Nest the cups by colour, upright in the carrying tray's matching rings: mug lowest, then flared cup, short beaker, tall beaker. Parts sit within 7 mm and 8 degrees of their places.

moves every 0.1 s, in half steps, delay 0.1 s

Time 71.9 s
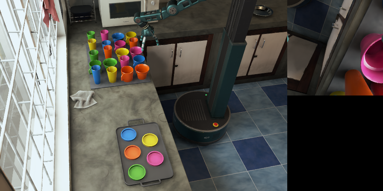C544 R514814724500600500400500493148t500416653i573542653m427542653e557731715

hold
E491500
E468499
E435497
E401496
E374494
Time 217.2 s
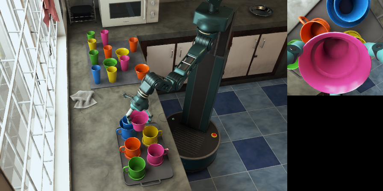C544 R507782495498600499583502556090t500443652i545526652m455526652e556760550

R582554414497478501500i489491499m511491499
R571556431498482499500i489491499m511490499
R549542454498488499500i489491499m511490499
R530526473497494501500i489491499m511490499
R513512489i489490498m511490498
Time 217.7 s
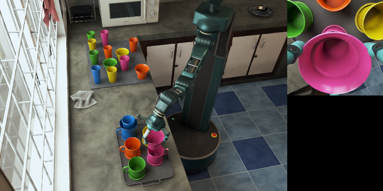C544 R524794477498600499573503568090t500443652i545526652m455526652e565762545

R505504498500498500500i489490498m511490498
Ri489490498m511490498
Ri489490499m511490499
Ri489490499m511490499
Ri489490499m511490499
R497498501i489490499m511490499
Ri489490499m511490499
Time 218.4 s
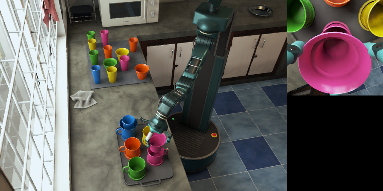C544 R525795476498600498572503569090t500443652i545526652m455526652e566762545

Ri489490498m511490498
R500500500i489490498m511490498
Ri489490498m511490498
Ri489490499m511490499
R502508501i489490499m511490499
R504524500499500502500i489490499m511490499
R504544500i489490499m511490499
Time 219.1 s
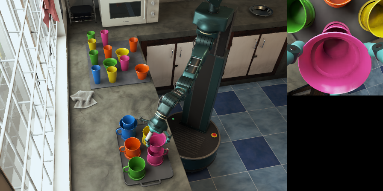C544 R525795476498600498572503569090t500443652i545526652m455526652e566763545

R504564500501500503500i489490499m511490499
R502570501i489490498m511490498
R500564500i489490498m511490498
R498546499i489490498m511490498
R500530500i490490499m510490499
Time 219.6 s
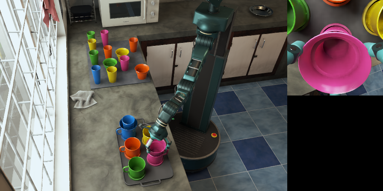C544 R526811476496600499572504569090t500443652i545526652m455526652e568771548

R500514500i490490499m510490499
Ri490490499m510490499
Ri490490499m510490499
Ri490490499m510490499
R500502500i490490499m510490499
Ri490490499m510490499
Rt500508500i492493499m508492499
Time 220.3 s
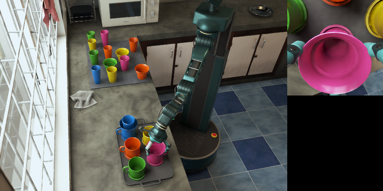C544 R526814476496600498572504569090t500443652i545526652m455526652e568772548

R500500500500500500500t500503500i497497500m503497500
Rt500499500i501500500m499500500
R500498500t500499500i501501500m499501500
R500496500t500498500i501501500m499501500
Rt500498500i502501500m498501500
R500494500t500495500i506504500m494504500
R502486501t500491500i510506500m490506500
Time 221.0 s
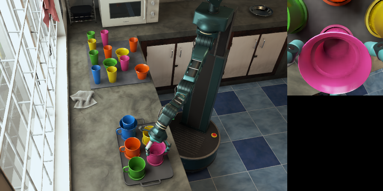C544 R526814476496600498572504569099t500439652i548528652m452528653e568772548

R500474500t500493500
R499454502t500498500
R494436506500502500500t500503500i501500500m499501500
R482438522500506500500t500499500i503502500m497502500
R464454542500510500500
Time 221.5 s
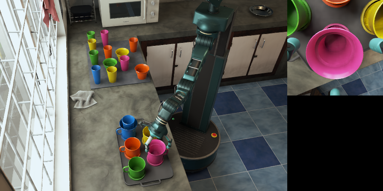C544 R524802478496600498573504568115t500434653i557533653m443533653e566768547

R440476570500516500500
R425492594501520498500
R419502613501524498500
R421500619501526498500
R425500623501528498500
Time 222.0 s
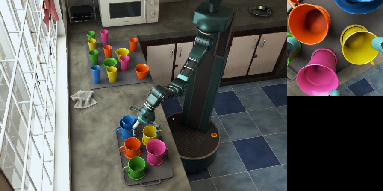C544 R508799499496600498583504556120t500432653i559534653m441534653e559775555

R429500625503528499500
R433500630503528499500
R439500633501528498500
R444502635501530498500
R448500636502530501500
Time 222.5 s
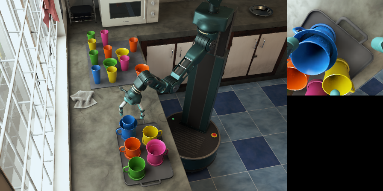C544 R490799536497600499595503530120t500432653i559534653m441534653e547785573

R452500637502530501500
R454500637501532498500
R456500638501532498500
R460500639501532498500
R462500640501534498500
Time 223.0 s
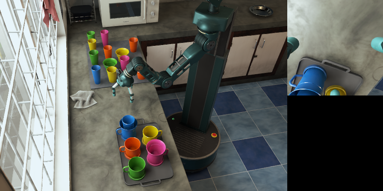C544 R479799568497600500600503506120t500432653i559534653m441534653e540788587

R464500640501534498500
R466500641502534501500
R468500641502532501500
R468500641500532500500
R470500642500532500500
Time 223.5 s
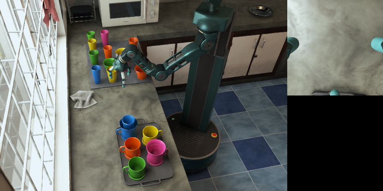C544 R469799608498600500596502473120t500432653i559534653m441534653e533788609

R473500644501534498500
R476500643501532498500
R479498643500532500500
R483500643502530501500
R487500645502530501500
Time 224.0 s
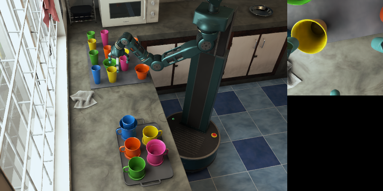C544 R464799641500600500586500449120t500432653i559534653m441534653e530784625

R491500645500530500500
R495500645500530500500
R502500646502528501500
R507504644502528501500
R513510638500526500500
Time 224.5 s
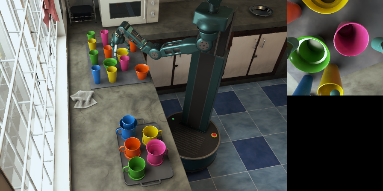C544 R462799679500600500570500429120t500432653i559534653m441534653e528775644

R517530622500522500500
R517550600501518503500
R513552570502514501500
R507540542502508501500
R504520518502504501500
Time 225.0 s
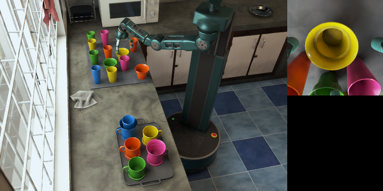C544 R466809706501600499556499417120t500432653i559534653m441534653e531766659

hold
hold
hold
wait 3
R501500498
hold
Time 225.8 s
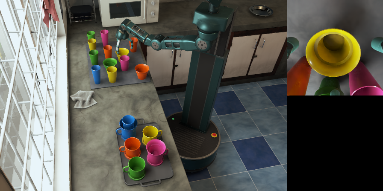C544 R466810707500600500556500417120t500432653i559534653m441534653e532767659

hold
hold
R496514500
R494530499
R495542497
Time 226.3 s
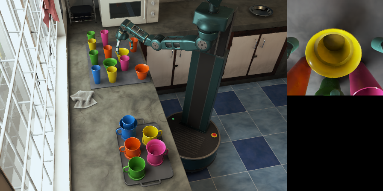C544 R466813706500600500556500417120t500432653i559534653m441534653e532767659

R498544499t500505500i498499500m502499500
R498536499t500510500i493496500m507496500
R500522500t500513500i490494500m510494500
R500508500t500509500i490494500m510494500
Rt500505500i490494500m510494500
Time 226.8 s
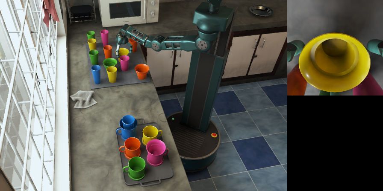C544 R465821706500600500556500417099t500444653i550529653m450529653e532768659

R500500500t500503500i491495500m509495500
Rt500494500i498499500m502499500
Rt500498500i494496500m506496500
Rt500503500i490494499m510494499
R500498500t500506500i488493499m512493499
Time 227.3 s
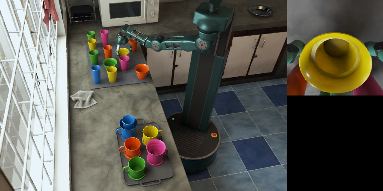C544 R465821706500600500556500417094t500441653i546527652m454527653e532769659

R500490500t500511499i485491498m515492498
R500476500
R500454500
R499432497500498500500t500509500
R495408484500496500500
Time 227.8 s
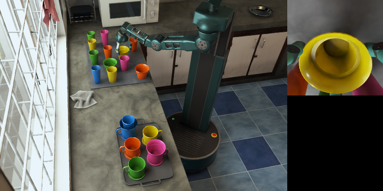C544 R465815706500600500556500417091t500443652i545526652m455526652e532768659

R490392468500494500500
R481386442500490500500
R473392418500486500500
R468412395500484500500
R469434379501480498500
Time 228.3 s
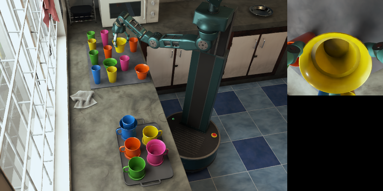C544 R461788693499600500563501422091t500443652i545526652m455526652e527760655

R473466368499478497500
R476486362498478499500
R481498361498478499500
R487500359500476500500
R495500361500476500500
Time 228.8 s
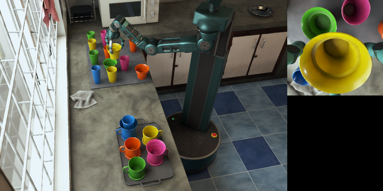C544 R454781658500600500576500436091t500443652i545526652m455526652e521761637

R500502360498476499500
R506500361498476499500
R512500359500476500500
R518500360500474500500
R521500362498474499500
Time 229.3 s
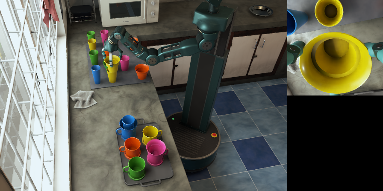C544 R456781618499600501590501456091t500443652i545526652m455526652e521768613

R528500363498474499500
R534498364500476500500
R540500365500476500500
R544500367498474499500
R549500370498474499500
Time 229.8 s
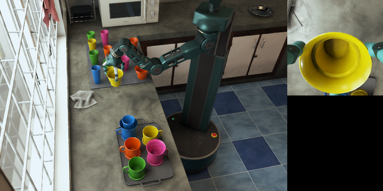C544 R465782583500600500597500477091t500443652i545526652m455526652e526771594

R554500373500474500500
R560500374500474500500
R567500375498474499500
R572500377498474499500
R575500381500474500500
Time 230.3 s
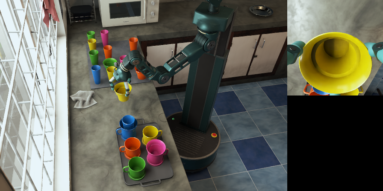C544 R481782551500600500600500501091t500443652i545526652m455526652e536772576

R579500386500474500500
R586500389498474499500
R591500392498474499500
R595502399500474500500
R591510410500476500500
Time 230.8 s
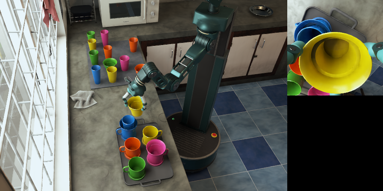C544 R501782525499600500598500522091t500443652i545526652m455526652e547773563

R586526423498478499500
R569548442498484499500
R551564459498488499500
R527558478
R511538492500496500500
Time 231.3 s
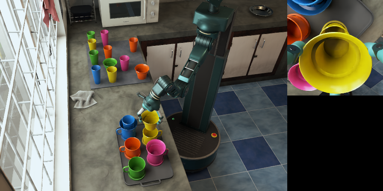C544 R519792509500600500593500537091t500443652i545526652m455526652e561779556

R501518498
hold
hold
hold
R497514501498500504500
R495532502496500507500
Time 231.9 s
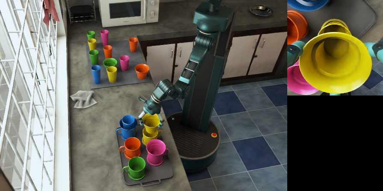C544 R519796508499600500593501537091t500443652i545526652m455526652e562782557

R496554503
R497566501498500504500
R500564500
R500552500
R500536500
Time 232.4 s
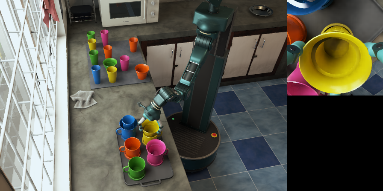C544 R519810508496600498593505537091t500443652i545526652m455526652e566790562

R500522500
R500510500
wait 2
R500500500t500507500i490494499m510495499
R500498500t500502500i496498500m503498500
R500496500t500499500i501500500m499500500
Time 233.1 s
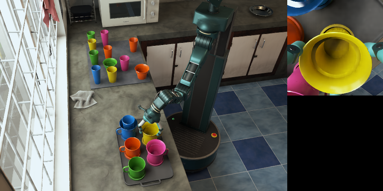C544 R519814508496600498593505537091t500443652i545526652m455526652e567792564

Rt500499500i501501500m499501500
R500496500t500498500i501501500m499501500
R500494500t500498500i502501500m498501500
R500486500t500494500i506503500m494504500
R500476500t500491500i510506500m490506500
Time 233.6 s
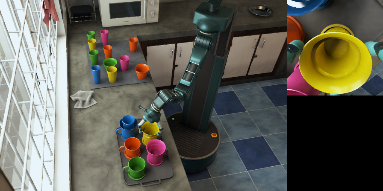C544 R519813508496600498593505537099t500439652i549528652m452528652e567792563

R500454500t500493500
R498436504t500508500i496498500m504498500
R488438518500504500500t500512500i491495500m508495500
R473452538501508498500t500510500i489494500m510494500
R454476569501514498500i496497500m504497500
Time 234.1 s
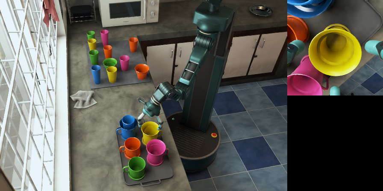C544 R516800512496600498594505535095t500443652i548528652m452528652e563786561

R442490596501518498500t500505500i497498500m503498500
R435502617501522498500t500497500i497498500m504498500
R435500626501522498500t500502500i491495499m509495499
R437502632501524498500i499500500m501500500
R439500633501526498500i499500500m501500500
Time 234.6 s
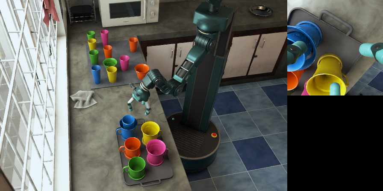C544 R500799541497600499598503517083t500445652i541524652m459523652e552791574

R439500631501526498500t500503500i504502500m496502500
R439500631501526498500
R438502630503528499500i502501500m498501500
R436502629503528499500
R432500627501526498500
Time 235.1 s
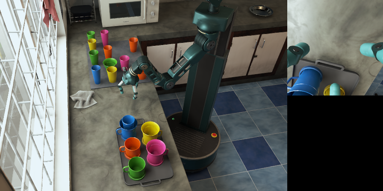C544 R484799575498600500600502493086t500448652i544526652m456526652e542792591

R430500628501526498500
R428498627500526500500
R431500626500524500500
R432500627502524501500
R434502628502524501500
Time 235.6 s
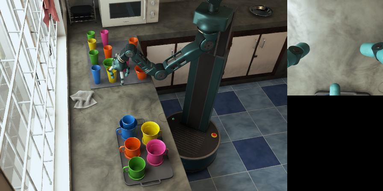C544 R466799608500600500596500471086t500448652i544526652m456526652e532786609

R437506627500522500500
R441514627500520500500
R452522615502518501500
R465524595502514501500
R477520565501510503500
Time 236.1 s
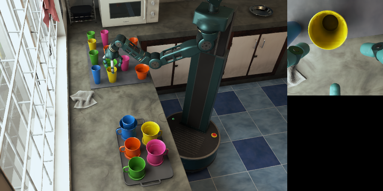C544 R453803638501600500589499455086t500448652i544526652m456526652e526777625

R486512540501506503500
R493506517
hold
R500500500500500500500
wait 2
R501514498
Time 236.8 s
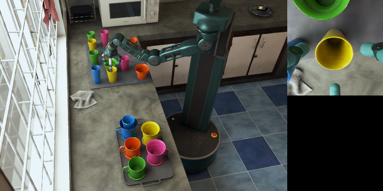C544 R451805644501600500588499452086t500448652i544526652m456526652e525776628

R501530498
R501542498
R498544499t500503500i497499500m503499500
R500536500t500508500i493496500m507496500
R500524500t500512500i490494500m510494500
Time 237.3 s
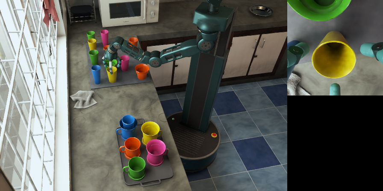C544 R451813643501600500588499452084t500449652i544525652m457525652e528780628

R500510500t500512500i490494500m510494500
Rt500501500i499499500m501499500
Rt500503499i495497499m505497499
Rt500507498i491495498m510494498
Rt500510498i488493497m512493497
hold
R501498498
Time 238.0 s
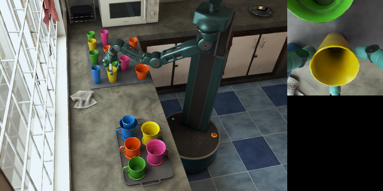C544 R451815644501600500588499452065t500459652i535520652m465520652e528780628

R502490496
R501476489
R501454469502494501500
R501436442502490501500
R507420415500484500500
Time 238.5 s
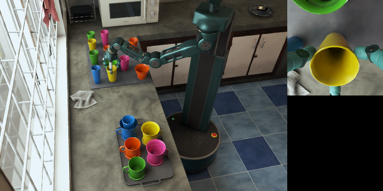C544 R451809639500600500589500455065t500459652i535520652m465520652e527779626

R511408399500482500500
R514402392500480500500
R519404392500480500500
R523412388498480499500
R528424383498478499500
